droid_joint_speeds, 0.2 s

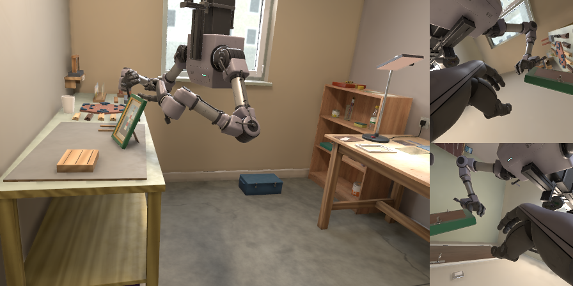R joints -2 50 123 153 -52 -148, 408 -148 290, 67 74 4, -67 57 47, 40, tips 15 19 124, 23 74 126, 5 75 125, -11 40 66, -27 38 60. L joints 1 37 127 135 -56 -133, 411 105 285, 64 -77 2, 69 56 -47, 40, tips 15 -19 124, 23 -75 125, 5 -74 125, -11 -40 66, -27 -38 60. Torso joints 542. Base. Camera 907 1459 496, -53 -80 -29, -85 53 8

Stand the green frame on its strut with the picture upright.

[0.62, 0.11, -0.19, 0.04, -0.09, 0.79, 0.58, 0.000, 0.000, 0.000, 0.000, 0.000, 0.000, 0.000, 0.000, 0.000, 0.000, 0.000, 0.000, 0.000, 0.000, 0.000, 0.60, 0.15, -0.15, 0.03, -0.01, 0.80, 0.58, 0.000, 0.000, 0.000, 0.000, 0.000, 0.000, 0.000, 0.000, 0.000, 0.000, 0.000, 0.000, 0.000, 0.000, 0.000, 0.000, 0.000, 0.000, 0.00]
